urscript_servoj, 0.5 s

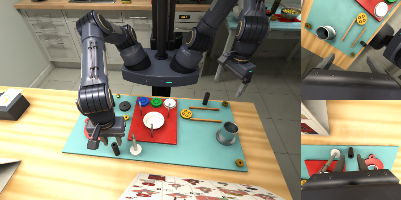R joints -8 59 9 46 -27 81 13, 641 -123 967, 0 0 -100, 11 -99 0, 38. L joints 13 6 10 106 -23 69 -54, 386 296 1043, 0 0 -100, -87 -50 0, 103. Torso joints 513. Base. Camera 912 59 1495, -67 -10 -73, -12 99 -3
servoj([-0.1412, 1.0336, 0.1537, 0.8040, -0.4783, 1.4131, 0.2212]) # right
rq_move(168) # right
servoj([0.2241, 0.1008, 0.1805, 1.8426, -0.3960, 1.2105, -0.9470]) # left
rq_move(17) # left
set_torso([0.513])
set_base([0.000, 0.000, 0.0000])

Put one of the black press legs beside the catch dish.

servoj([-0.1328, 1.0405, 0.1504, 0.8307, -0.4799, 1.3792, 0.2265]) # right
servoj([0.2231, 0.1001, 0.1811, 1.8440, -0.3960, 1.2104, -0.9452]) # left
set_base([0.000, 0.000, 0.0001])
